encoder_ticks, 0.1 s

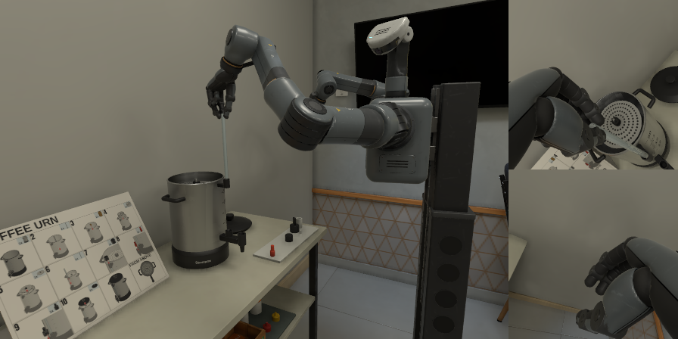R joints 113 128 -90 135 -97 83 -121, 400 -338 397, 1 0 -100, 87 -50 1, 30, tips 16 23 124, 26 70 125, 6 70 125, -13 40 66. L joints 64 74 -22 115 89 -90 27, 546 206 502, 1 1 -100, -89 45 0, 3, tips 17 -38 124, 24 -58 124, 6 -58 125, -13 -42 58. Torso joints 671. Base. Camera 116 1163 539, 33 -92 -20, -94 -33 -3
3331,3500,1021,3579,947,2991,668,30,16,23,124,26,70,125,6,70,125,-13,40,66,2771,2894,1799,3361,3060,1022,2358,3,17,-38,124,24,-58,124,6,-58,125,-13,-42,58,671,0,0,2048

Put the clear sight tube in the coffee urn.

3331,3500,1020,3579,945,2990,668,31,17,23,123,26,70,125,6,69,125,-13,40,66,2757,2900,1797,3372,3057,1036,2360,0,17,-45,122,24,-55,124,6,-54,123,-13,-42,58,672,0,0,2048
